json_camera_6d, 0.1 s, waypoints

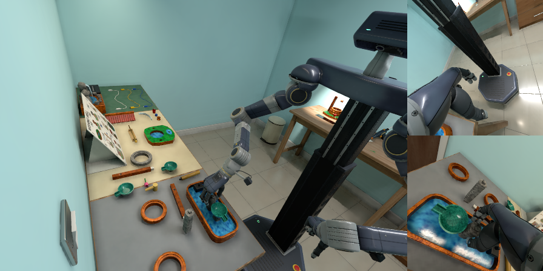R 36 286 873, -13 82 55, -87 18 -47, 41, tips 15 19 124, 24 74 125, 7 75 126, -10 40 66, -21 39 60. L 396 381 696, -13 82 55, -48 44 -76, 80, tips 15 1 124, 24 -94 126, 7 -94 126, -10 -40 66, -21 -39 59. Base. Camera 789, 14 -83 -55
{"right": {"position": [0.036, 0.286, 0.873], "rotation": [0.483, 0.540, -0.689, -0.866, 0.177, -0.468], "gripper": 0.041, "thumb": [0.015, 0.019, 0.124], "index": [0.024, 0.074, 0.125], "middle": [0.007, 0.075, 0.126], "ring": [-0.010, 0.040, 0.066], "little": [-0.021, 0.039, 0.060]}, "left": {"position": [0.396, 0.381, 0.696], "rotation": [0.868, 0.361, -0.341, -0.480, 0.436, -0.761], "gripper": 0.080, "thumb": [0.015, 0.001, 0.124], "index": [0.024, -0.094, 0.126], "middle": [0.007, -0.094, 0.126], "ring": [-0.010, -0.040, 0.066], "little": [-0.021, -0.039, 0.059]}, "base": [0.000, 0.000, 0.000]}

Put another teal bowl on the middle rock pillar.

{"right": {"position": [0.036, 0.264, 0.863], "rotation": [0.482, 0.541, -0.689, -0.866, 0.177, -0.467], "gripper": 0.050, "thumb": [0.015, 0.012, 0.124], "index": [0.024, 0.081, 0.125], "middle": [0.007, 0.082, 0.126], "ring": [-0.010, 0.040, 0.067], "little": [-0.021, 0.039, 0.060]}, "left": {"position": [0.395, 0.381, 0.696], "rotation": [0.872, 0.358, -0.334, -0.473, 0.438, -0.764], "gripper": 0.080, "thumb": [0.015, 0.001, 0.124], "index": [0.024, -0.093, 0.126], "middle": [0.007, -0.094, 0.126], "ring": [-0.010, -0.040, 0.066], "little": [-0.021, -0.039, 0.059]}, "base": [-0.001, 0.001, 0.000]}
